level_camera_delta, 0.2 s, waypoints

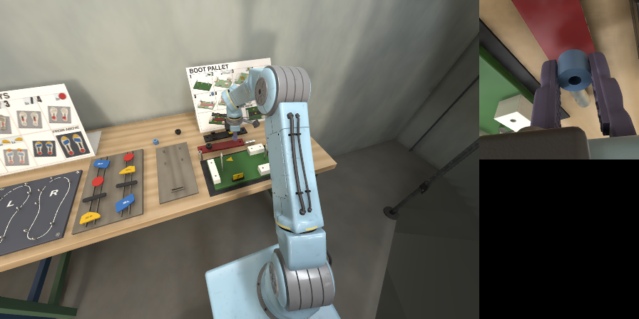R -20 541 648, 0 100 0, -8 0 100, 22. Camera 1448, 0 73 69, 100 0 0

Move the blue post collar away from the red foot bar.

R540500537500500500478
